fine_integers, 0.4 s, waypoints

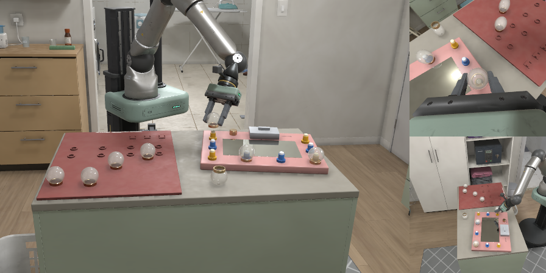R 617 -75 92, 22 -61 -77, -94 -34 0, 45. Base. Camera 1679 -988 563, -72 60 -35, 63 78 3
61688,-7489,9212,21520,-15147,7855,4518,0,0,0

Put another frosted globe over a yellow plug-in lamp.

61618,-7431,8343,21470,-15127,7873,3262,-2,2,-1
